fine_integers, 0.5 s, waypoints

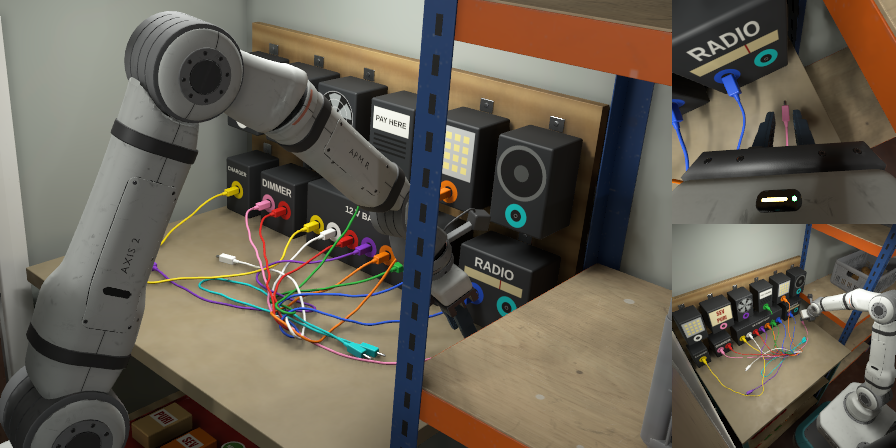R 613 -119 50, 47 -17 -87, -34 -94 0, 25. Camera -288 -744 667, 65 64 -40, 71 -70 4
61286,-11942,5017,29084,-5097,7733,2529

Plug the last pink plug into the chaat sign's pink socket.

61809,-12355,1382,28929,-5530,7698,2529
